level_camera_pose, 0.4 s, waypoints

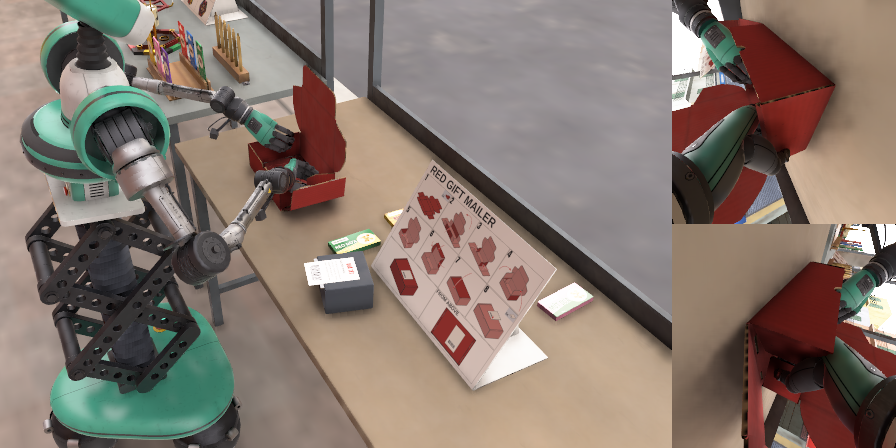R -66 1078 1569, 78 53 34, -46 10 88, 0, tips 17 40 124, 21 54 126, 3 49 125, -12 46 121, -27 47 108. L -153 1062 1770, 68 60 42, -45 -11 89, 4, tips 10 -38 121, 20 -57 123, 4 -57 123, -13 -59 121, -28 -61 109. Base. Camera 1111, 0 61 79, 100 0 0
R484770642578553534454510588000t500500500i500500500m500500500r500500500l500500500 L462766692568560542455489589004t500500500i500500500m500500500r500500500l500500500 B500500500

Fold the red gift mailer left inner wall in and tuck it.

R484772642578553534454510588000t501533482i498480490m501492495r500497499 L461771692566561543455487588000t506498501i501496502m500496502r500501500l500501500
